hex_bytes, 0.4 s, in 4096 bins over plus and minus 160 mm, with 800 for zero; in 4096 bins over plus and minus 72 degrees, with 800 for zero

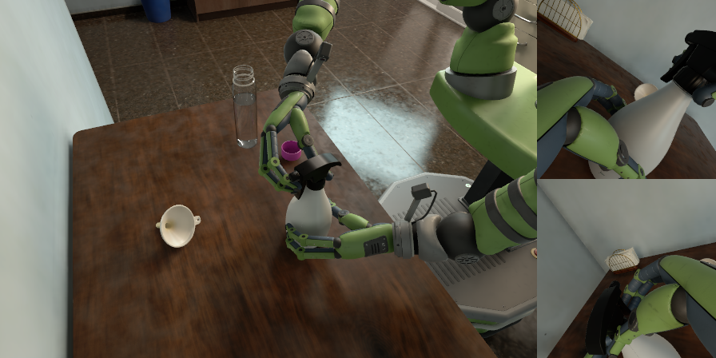R 72 421 394, 42 50 -76, -87 -1 -49, 48, tips 14 13 147, 23 75 144, 6 76 144. L 84 536 397, -61 37 70, 75 0 66, 87, tips 16 8 146, 24 -93 144, 6 -94 144. Camera 1345, 0 73 68, 100 0 0

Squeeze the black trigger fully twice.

8057FD80A804800804BE57FF8257F47FE7E47F38007DB7FD800800800800800800640800800800800800800800800800
